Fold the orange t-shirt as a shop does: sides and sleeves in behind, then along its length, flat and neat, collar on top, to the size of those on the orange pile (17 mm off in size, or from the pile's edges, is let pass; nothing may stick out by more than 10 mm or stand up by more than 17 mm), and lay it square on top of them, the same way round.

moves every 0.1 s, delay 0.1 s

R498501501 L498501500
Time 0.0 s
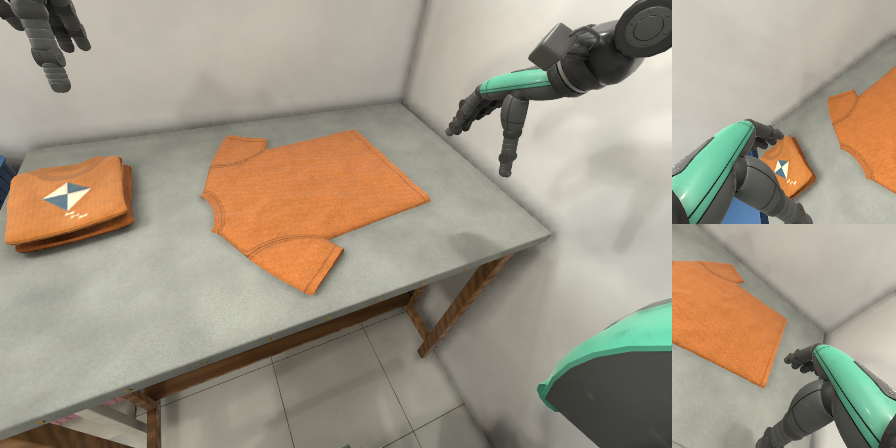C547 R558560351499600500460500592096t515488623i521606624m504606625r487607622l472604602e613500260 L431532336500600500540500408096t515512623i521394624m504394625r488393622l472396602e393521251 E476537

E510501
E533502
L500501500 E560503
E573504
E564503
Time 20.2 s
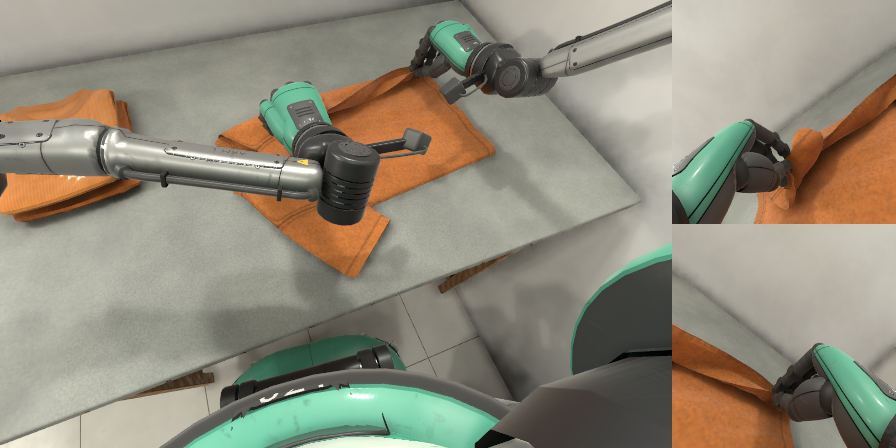C564 R544596382476584548463446575000t515539625i522550626m505549626r488547622l473549609e597504294 L490590333480586547534551421000t517448621i523438626m505464619r488453622l473450609e425544281 E486553

R502503496502500501500 L505513489502502501500e503503501
R502502497502500501500 L504512491501502501500e502503501
R501502497502500501500 L503509493
L502508494501501500500
L501505496
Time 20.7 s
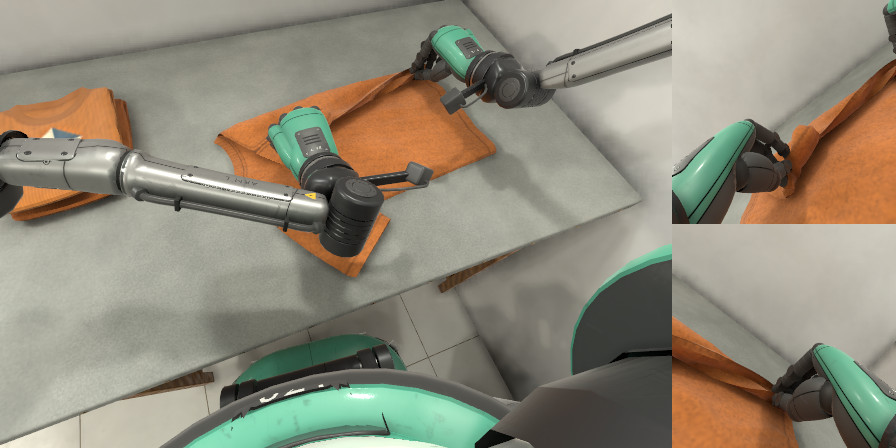C564 R545596381474582551464443574000t515539625i522550626m505549626r488547622l473549609e598505294 L492595329481585549531553421000t517448621i523438626m505464619r488453622l473450609e427546281 E486553

R501500498501500500500
hold
hold
hold
R500500500 L498500500
R499501502 L496500502
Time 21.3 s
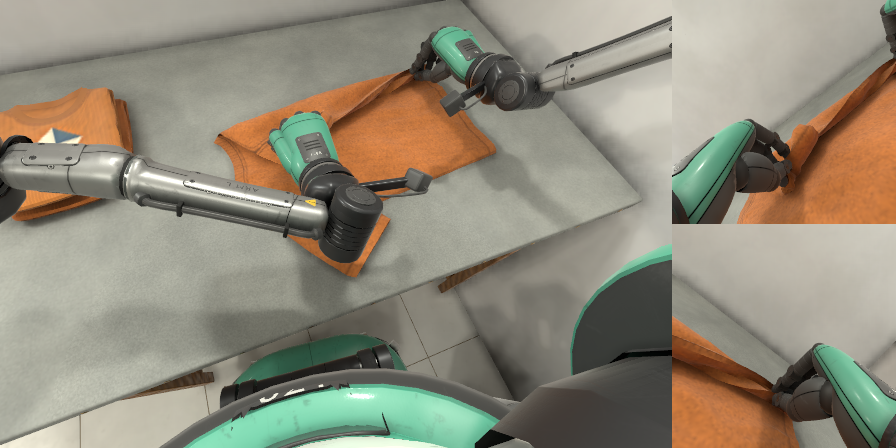C564 R545596381474582551464442573000t515539625i522550626m505549626r488547622l473549609e598506294 L492595329481585549531553421000t517447621i523438626m505464619r488453622l473450609e427546281 E486553

R498501504 L494500503
R498500506 L493501504
R498500505 L493501503
R499501503 L495500502
R500500501 L497500501
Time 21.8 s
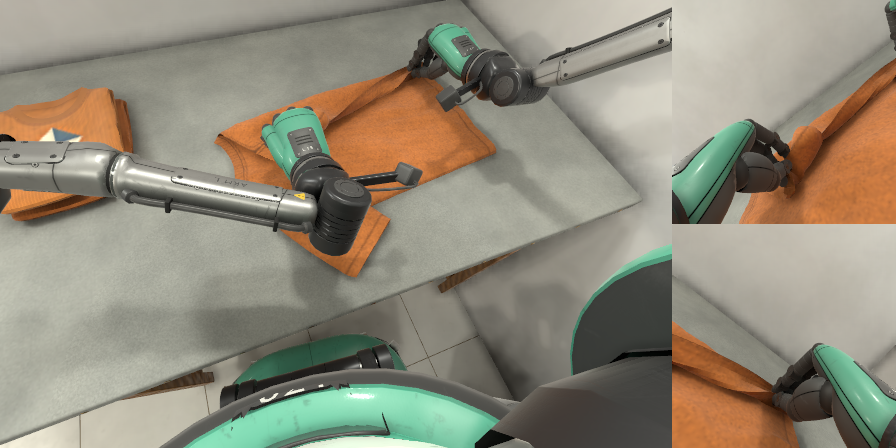C564 R544597384474582551463443573000t515539625i522550626m505549626r488547622l473549609e596507296 L489595331481585549531553421000t517447621i523438626m505464619r488453622l473450609e424545280 E486553

hold
hold
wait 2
R502500497499500500500 L503501498
R503500495498500499500 L505501497499500500500
R505499493498500499500 L507500496
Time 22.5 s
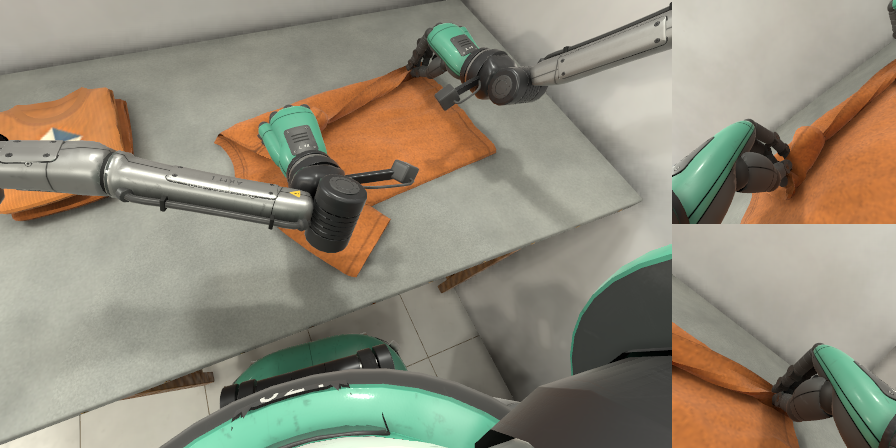C564 R544597384474582551463443574000t515539625i522550626m505549626r488547622l473549609e597506295 L489595331481585549531553421000t517447621i523438626m505464619r488453622l473450609e425545280 E486553

R505499492498500499500 L507500495498500499500
R505499493498500499500 L507500495
R504499494498500499500 L506500496499500499500
hold
hold
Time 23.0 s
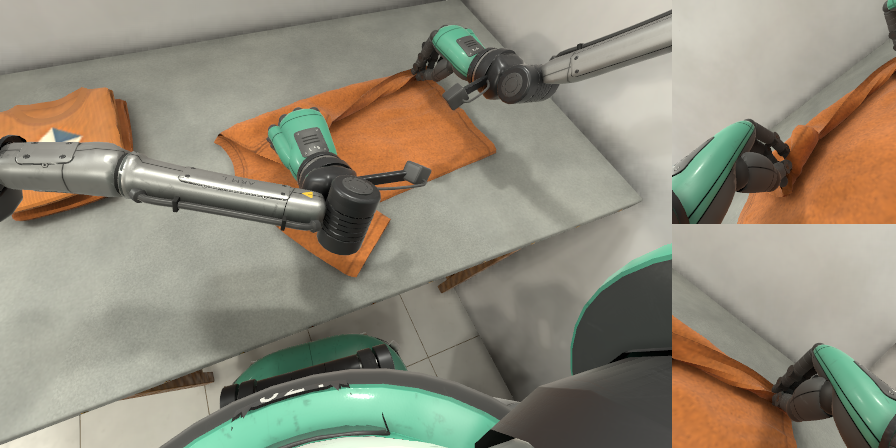C564 R546597381476585547462447576000t515539625i522550626m505549626r488547622l473549609e598504293 L492595329482586547531550419000t517447621i523438626m505464619r488453622l473450609e427546280 E486553

hold
R501500499499500499500t506545472 L501500499499500500500t504469478m500500499
R501499499498500498500t504534482i497482491m500493495r499505500l498505501 L501500499498500499500t502479487i497520492m500494502r499495500l499496501
R500498499496500498500t501508495i499502499m499509499r500511500l497515501 L500500499497500499500t499506499i498505497m499480505r500489500l498486501e497495500
R500499498495500498500t500486500i499520501m499518500r499520501l499522500 L499500499496500499500t498528504i498493499m499472506r499479500l499479500e496496499
